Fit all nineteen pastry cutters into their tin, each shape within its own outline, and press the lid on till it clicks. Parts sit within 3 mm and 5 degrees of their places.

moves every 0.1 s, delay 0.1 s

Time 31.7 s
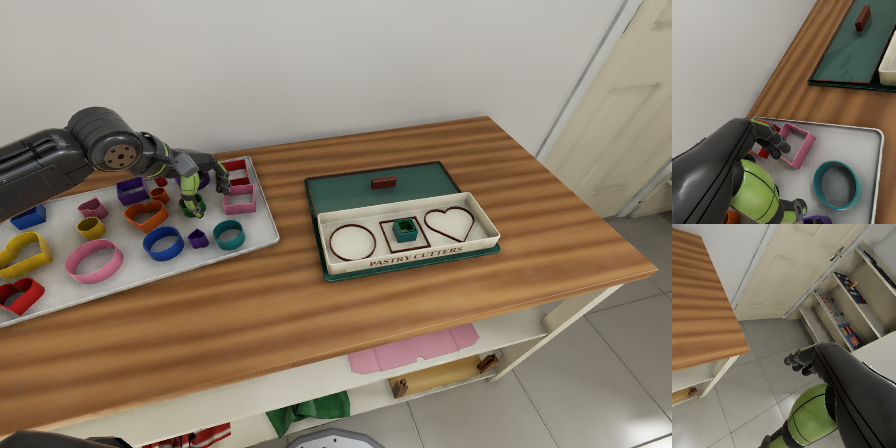C548 R631564285500600500562500579096t515488623i521606624m504606625r487607622l472604602e629547197 L433608359500600500467500406057t515489624i524417626m506417626r490460566l479461560e377562279 E510548

L436499504500482501500
L436500504500481501500
L436500504500481500500
L436499504500482500500
L436499503500482501500
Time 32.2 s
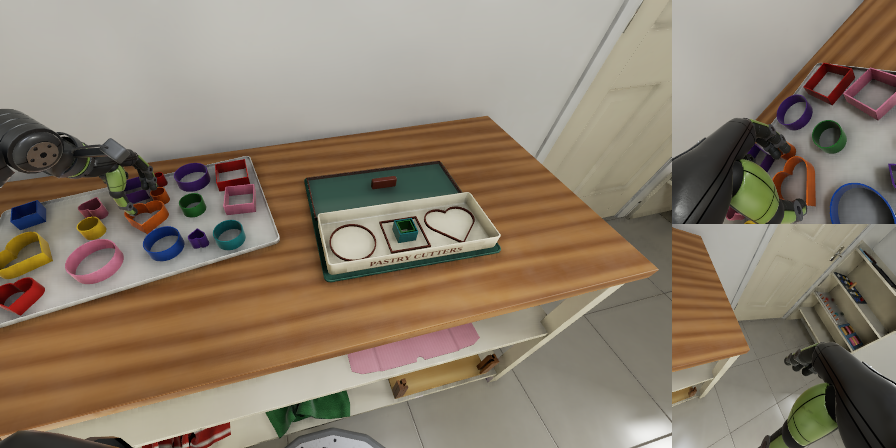C548 R631564285500600500562500579096t515488623i521606624m504606625r487607622l472604602e629547197 L397608360501600500502500400057t515489624i524417626m506417626r490460566l479461560e371557265 E510548

L436499504500481501500
L436499504500481501500
L436500504500482501500
L436500504500482501500
L436499504500481501500
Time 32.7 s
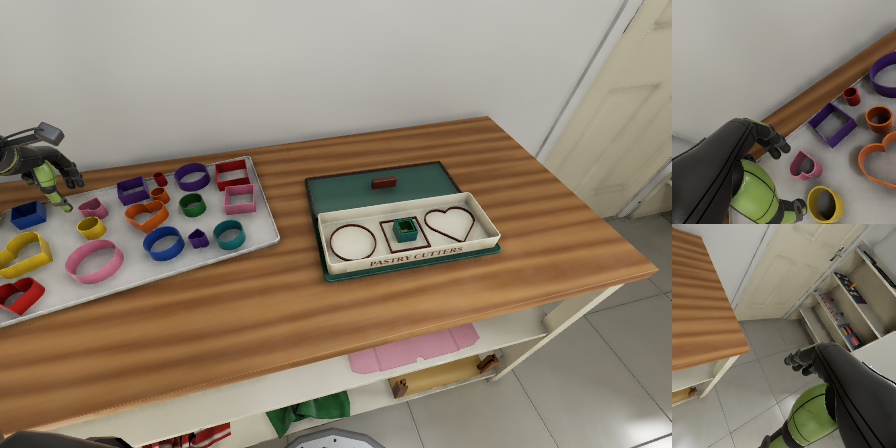C548 R631564285500600500562500579096t515488623i521606624m504606625r487607622l472604602e629547197 L361608362500600500537500407057t515489624i524417626m506417626r490460566l479461560e370556263 E510548

L438499504500481501500
L445499504501484501500
L454500504501487501500e508504520
L470502503500491501500e507500519
L484504502500495501500e505502513
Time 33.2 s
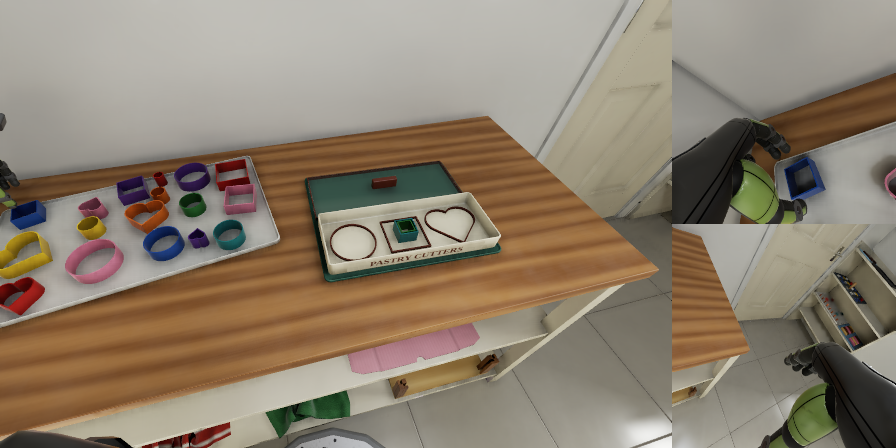C548 R631563285500600500562500579096t515488623i521606624m504606625r487607622l472604602e629547197 L331608363501600500563500422057t515489624i524417626m506417626r490460566l479461560e374559272 E510548

L494507501500498501500
L499509500
L501507501
L501505501
hold
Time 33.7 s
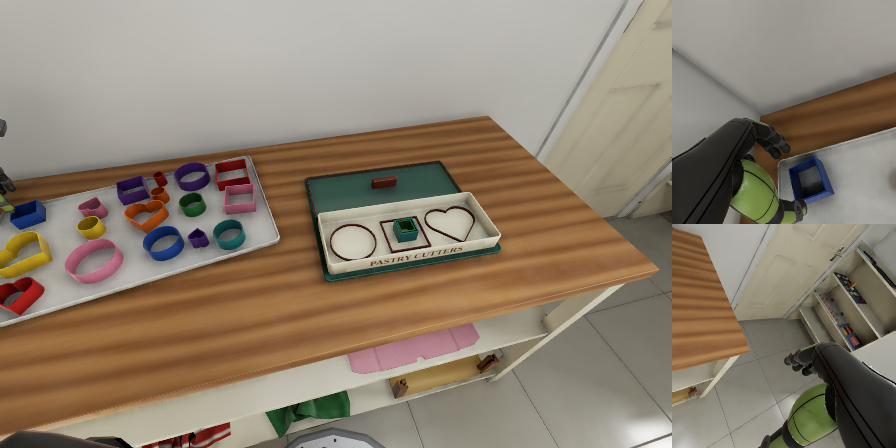C548 R631563285500600500562500579096t515488623i521606624m504606625r487607622l472604602e629548197 L328612363500600500565500424057t515489624i524417626m506417626r490460566l479461560e375560275 E510548

hold
hold
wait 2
L502499500
hold
hold
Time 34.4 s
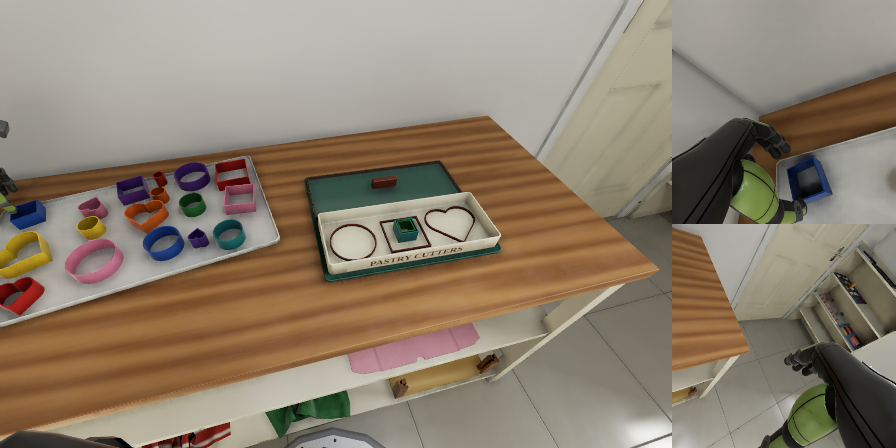C548 R631563285500600500562500579096t515488623i521606624m504606625r487607622l472604602e629548197 L329612363500600500565500424057t515489624i524417626m506417626r490460566l479461560e375560275 E510548

L501499500
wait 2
L501499500500504500500
L502500501500507500500
L502503500500508500500
L502506500500508500500
L501511500500505500500
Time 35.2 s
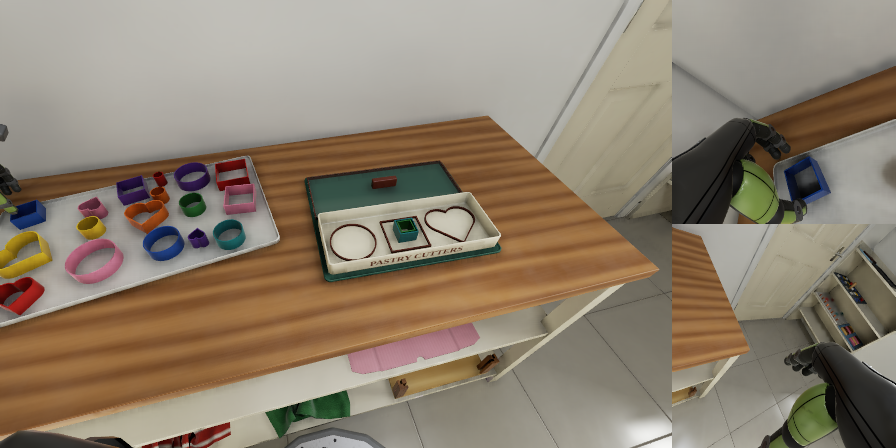C548 R631563285500600500562500579096t515488623i521606624m504606625r487607622l472604602e629548197 L329614364500600500557500418057t515489624i524417626m506417626r490460566l479461560e375561275 E510548

L501515500
L501515500
L500512500
L501508500
L501504500t500494500i500505500m500506500
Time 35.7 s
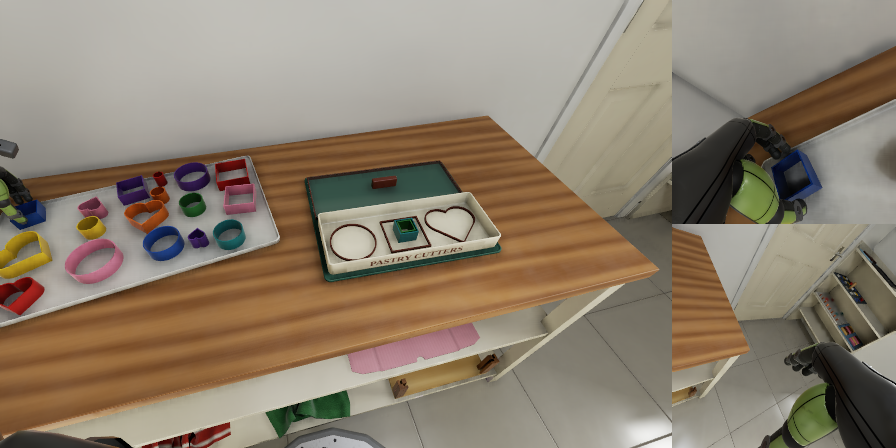C548 R631563285500600500562500579096t515488623i521606624m504606625r487607622l472604602e629548197 L329621364500600500555500416057t515489624i524417626m506417626r490460566l479461560e376563276 E510548

Li500510500m500511500
Lt500494500i500505500m500505500
Lt500496500i500505500m500505500
Li500502499m500501499
Lt500491499i500505499m500504499r500500497l500499498
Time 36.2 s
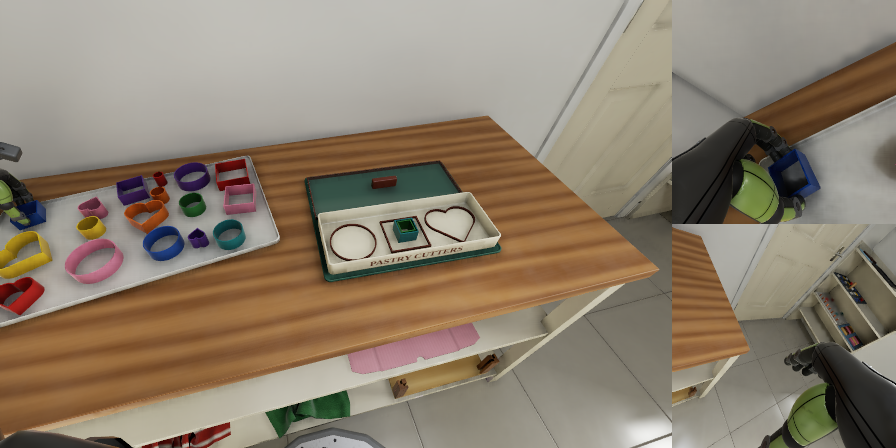C548 R631563285500600500562500579096t515488623i521606624m504606625r487607622l472604602e629548197 L330622364500600500555500416046t515485625i524424626m506424626r490460566l479461560e376563276 E510548

Lt501486498i499506499m500505498l501500497
L501493499r500500497l501500497
L500484500t501486498i499508499m500507498r500500497l501500497
L500473500
L501465500r500500497l500500498
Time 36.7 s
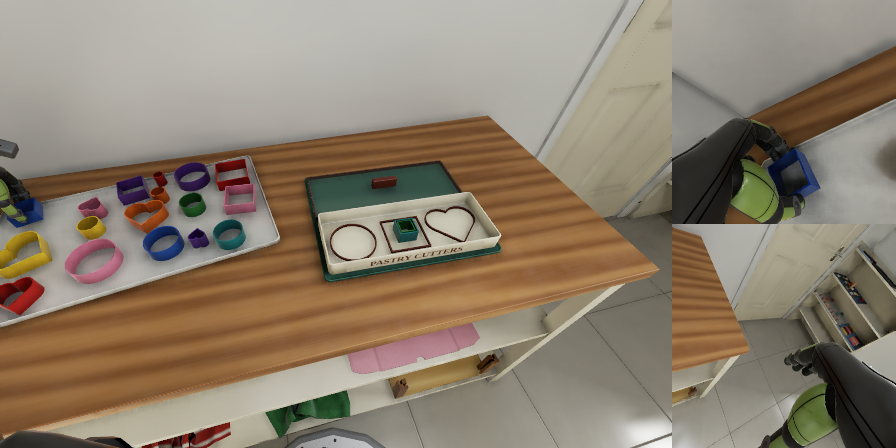C548 R631563285500600500562500579096t515488623i521606624m504606625r487607622l472604602e629548197 L330619364500600500555500416044t515483624i524425625m506425625r490460562l479461556e375562275 E510548

L504467499500501500500r500500497l500500498
L510475499500503500500
L521485499500506500500r499499497l500499498
L534494498500509500500
L549499497500513500500
